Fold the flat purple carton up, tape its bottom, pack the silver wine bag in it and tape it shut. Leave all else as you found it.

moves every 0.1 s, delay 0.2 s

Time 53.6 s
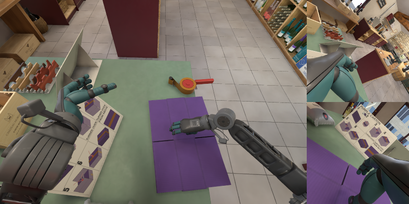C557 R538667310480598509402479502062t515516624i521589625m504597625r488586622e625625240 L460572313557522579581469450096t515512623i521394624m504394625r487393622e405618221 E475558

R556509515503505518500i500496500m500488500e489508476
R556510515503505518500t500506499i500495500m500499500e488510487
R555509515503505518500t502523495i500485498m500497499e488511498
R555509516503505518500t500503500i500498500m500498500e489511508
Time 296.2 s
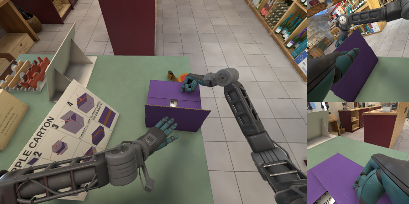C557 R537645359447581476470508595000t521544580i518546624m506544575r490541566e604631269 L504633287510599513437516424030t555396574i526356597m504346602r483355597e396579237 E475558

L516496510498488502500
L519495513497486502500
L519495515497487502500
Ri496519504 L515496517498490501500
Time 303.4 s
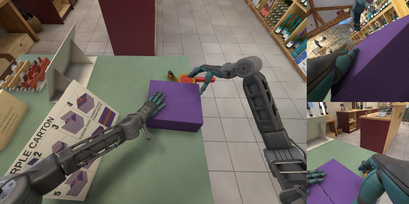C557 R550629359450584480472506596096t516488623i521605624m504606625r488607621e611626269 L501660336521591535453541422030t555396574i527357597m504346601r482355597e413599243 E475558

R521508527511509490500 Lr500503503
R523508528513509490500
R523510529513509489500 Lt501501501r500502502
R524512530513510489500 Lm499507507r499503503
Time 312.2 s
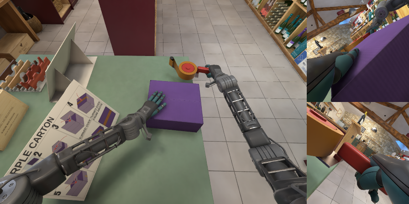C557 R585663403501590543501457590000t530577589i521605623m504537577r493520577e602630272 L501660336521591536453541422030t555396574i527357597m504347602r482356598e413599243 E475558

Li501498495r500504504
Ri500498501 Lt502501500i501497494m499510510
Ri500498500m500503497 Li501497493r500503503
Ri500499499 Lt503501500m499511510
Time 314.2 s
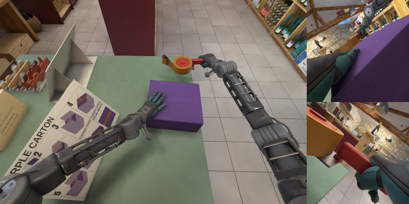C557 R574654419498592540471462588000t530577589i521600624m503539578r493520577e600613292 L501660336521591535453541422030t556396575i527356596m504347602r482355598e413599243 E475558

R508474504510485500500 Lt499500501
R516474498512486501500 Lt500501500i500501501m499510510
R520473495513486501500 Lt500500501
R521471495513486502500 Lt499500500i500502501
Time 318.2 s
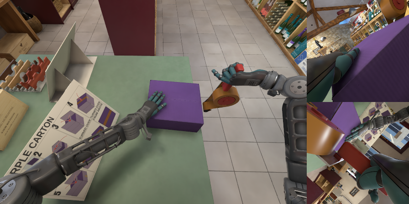C557 R575600358469507595407520468000t531578588i521600624m503539578r493520577e618630243 L501660336521591536453541422030t556397574i527356597m504346602r483355598e413599243 E475558

Li500497494m499508508
R499500500 Li500497494
R496499500 Li501497493
R492499500 Li501497493
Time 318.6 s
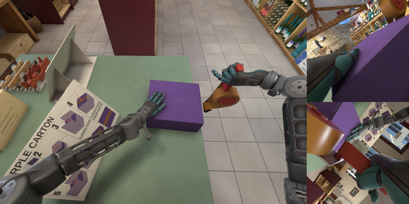C557 R575600357469507595407520468000t531578588i521600624m503539578r493520577e618630243 L501660336521591535453541422031t556396574i527355595m504346601r482355597e413599243 E475558

R488500500 Li501499497m500510509
R484500501 Li500502503
R483499501500501499500 Li499506509m500510510r500504504
R483500501 Lt500500502i499504507m500511511
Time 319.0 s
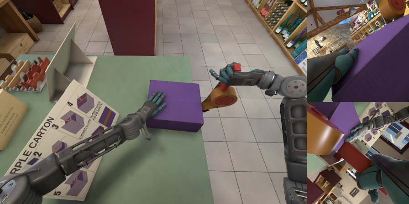C557 R570600358469507595407520468000t531578588i521600624m503539578r493520577e618630245 L501660336521591535453541422032t556396573i528352589m504346601r482354597e413599244 E475558

R483500500
R483500501i500498501
R486500501i500493503 Lm500511511r501504504
R490500500i500493503 Li500501500
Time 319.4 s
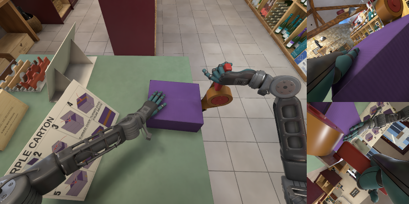C557 R564599359470507595408522469000t531578588i521600624m503540578r493521578e618630246 L501660336521591535453541422030t556396574i527355595m504346601r482355597e413599244 E475558

Ri500493503r500498496 Li501500500m500511511
R497499499i500498501 Li500501501m500511511r501504505
Ri500502499 Lt500501502r501505505
Lr501504505
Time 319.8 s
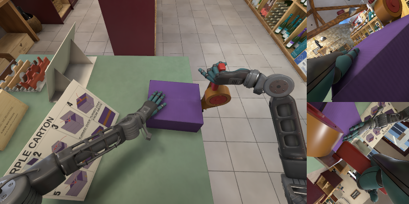C557 R560600359469508595408524469000t531577588i521597627m503540579r492521579e618629247 L501660336521591535453541422030t556396574i527356596m504347602r482355597e413599243 E475558

R498498499
R498495499 Lt501501501i500501501
R497490499499501502500
R495484499
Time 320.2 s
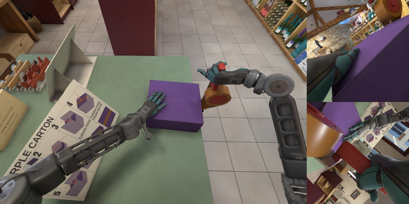C557 R560599359469508595408524468000t531577588i520600626m503540579r492521579e618629248 L501660336521591535453541422030t556396575i527356596m504347602r482355598e413599243 E475558

R493480500499501501500 Lm500510511
R489480500499500499500 Lt500501501r500503504
R485482500498500497500
R480487501498501495500 Lt499500501m500511511r500503503
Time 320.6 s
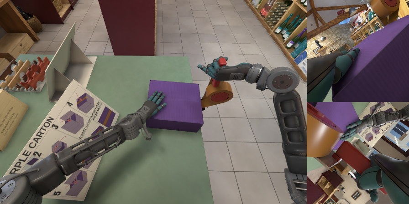C557 R557592359470509595409528468000t531577588i520600626m503540579r492521579e622624253 L501660336521591535454541422030t556396574i527356596m504346602r483355598e413599243 E475558

R477492501498501494500 Lm500512511r500502502
R475496501499501493500 Li499501502
R474499501499501493500 L499509497496500502500m500511510r500503502
R473503502498501493500 Lt500501501m500510510
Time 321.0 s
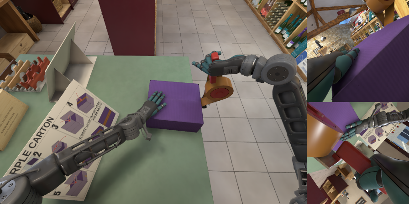C557 R550588360471514595413538468000t531577588i520600626m503540579r492521579e625617260 L501660336521591536454541422030t556396574i527356596m504347603r482355598e413599243 E475558

R473505502498501493500 Li500503503r501503503
R474506502498500493500 Li500504504
R474508501498500494500e495486521 Lt500500501i500504503
R473509502499501494500e488493522 Lt499500501i500501500
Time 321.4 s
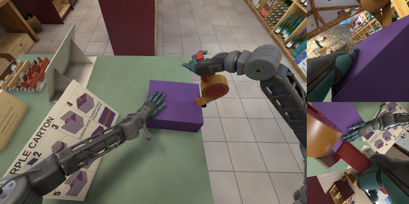C557 R538590361474521594421552467000t531577588i520600626m503540579r492521579e629603273 L501660336521591536454541422030t556397575i526357597m504347602r482356598e413599243 E475558

R471510502499501493500 Li500501500m500509509
R471511503498501493500
R470511503498502494500i502508498 L498509497t499500500i500500501
R468511503499502495500 Li501500500
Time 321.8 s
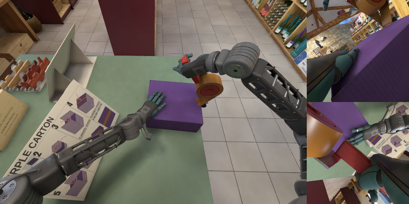C557 R529594362477525594430563466000t531577588i520600626m503540579r492522580e624600281 L501660336521591536454541421030t556396575i526357596m504347602r482355598e413600243 E475558

R466511503499502495500i503508498 Li500500501m501509509
R464513503498501495500i502507497 Li500501502
R463516502498501495500i501507497 Li500502503
R464518501499501495500i499504497 Lt501500500i500502502
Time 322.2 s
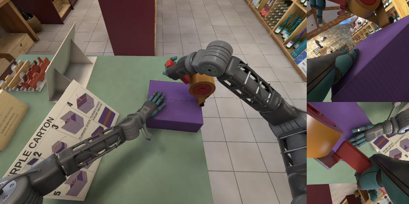C557 R516599363482530594441573465000t531577588i523607624m503540579r492522580e611603291 L501660336521591536454541422030t555396575i527356596m505346602r483355597e413600243 E475558

R465518501499501495500 L499509496m499510510
R466517502499501495500
R467515501500501496500e467509507 Lr499503503
R469514501500500498500i499497501m500502496
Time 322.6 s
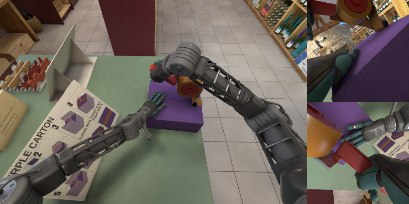C557 R502605364487534593452580464000t531577588i522611621m503540579r492522580e594605300 L501660336521591536453541422030t556396575i527356596m505346602r483355597e413600243 E475558

R472512500500500499500i499495501 Lm499510510
R475510501500500499500i499494502m500503497 Li500502503r499503504
R478510501500500500500 Li500503503
R483508500500500501500
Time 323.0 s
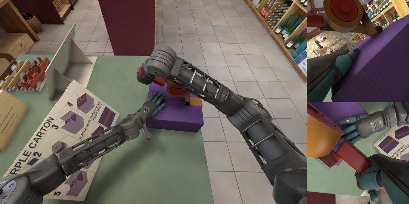C557 R489610365491536593460584463000t531578588i521607622m503541579r492522580e577605304 L501660336521591536453541422031t556396575i527356596m505346601r483355597e413600243 E475558

R489506499i500498500m500503497 Li500502502m499511510
R495504499500500503500 Li500503503
R498503499
Lm499511511
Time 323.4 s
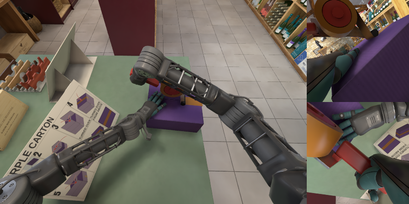C557 R484612365491536593463585463000t531578588i521604623m503541580r492522580e572605305 L501660336521591536453541422030t556396575i527356596m505347602r482355597e413600243 E475558

Li500503504
L499507496
R498503499 L498500494
R496503499 L497493489495500502500
R493504499500501503500 L493490478495500502500i500502502r500502502
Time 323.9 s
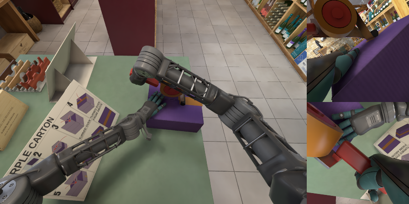C557 R484612366492536593463585463000t531578588i521604622m503542580r492522580e572605305 L501659336521591535454541421029t556396575i526358598m504348603r482356599e412599243 E475558

R490504499 L490489466495500502500i500499499r500499499
R489504499500500503500 L487493458494500503500i500498497r500498497e475485486
R489504500 L487499458494500503500i500497497m500503503e477488485
R489504500501500503500 L490507467495500502500m501501502e484494488
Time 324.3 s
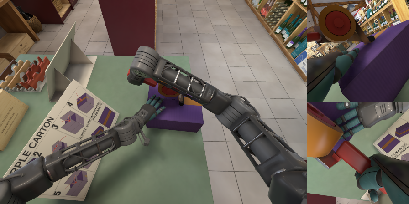C557 R481612366492537593463585463000t531578588i521604622m503542580r492522580e569604306 L498655326518593531453536419024t556396575i527359599m503356611r482357600e407595241 E475558

R489504500500500502500 L494513477495500502500m501501501r500499499e492500492
R487504500500500502500 L497515486496500502500m501502502e498502497
R484505500500500502500 L499515492m502504504
R480506501499500501500 L499512494497500501500i500499499m502505505
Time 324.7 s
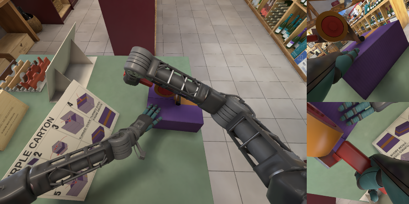C557 R476613366493537593466586463000t531578588i521604622m503542580r492522580e564603306 L494658314515595526452530417031t556396575i527356596m503345601r482355597e399593235 E475558

R476506501499500500500 Lm503507508r501502503
R473507501499500500500 Lm503509510
R471506502499500499500 Lm503509510r501504505
R471506502498500499500 Lm503509511r501505506
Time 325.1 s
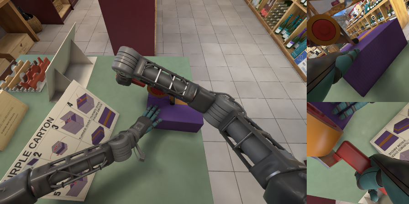C557 R466615367495539592469587461000t531578588i521604622m503542580r492522580e553601306 L493659313515595526453530417034t556396575i527353593m503343597r482352593e399594234 E475558

R471506502498500499500 Li500503503m503510511r501506507
R471506502498500499500 Lm503510512
R471506502499500498500 Li500503503m503512513
R473505501500500499500 Li500505505m503512513r500506507
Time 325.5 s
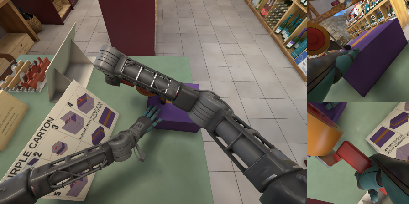C557 R454618369497542591474587458000t531578588i521604622m503542580r492521579e539595304 L493658313515595526453530417033t556396575i527354593m504343598r482353594e399594234 E475558

R475502500499499499500 Li500505504r500507507
R479499498499499498500m500503497 Li500504504m503513514r500507507
R481497497500499498500e480479494 Li500503503m503514514r500507507
R483496497500499499500e483477496 Li500501502m503514514
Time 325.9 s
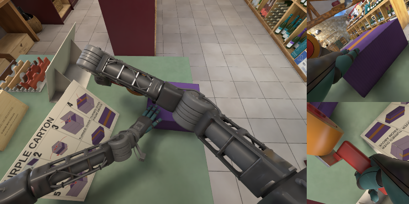C557 R444619369499543590479588457000t531578588i521604622m503542580r492520578e525588300 L493658313516595527453531417031t556396575i527356595m504344599r483354596e399594234 E475558

R485495498499499499500m500503497r500499498e482478493 Li500502502r500507507
R487497498e481483491 Li500502503m503515514r500507508
R490499498499500499500e485487490 Li500503504m503515514
R495502498e489491494 Lm503515514r500507508
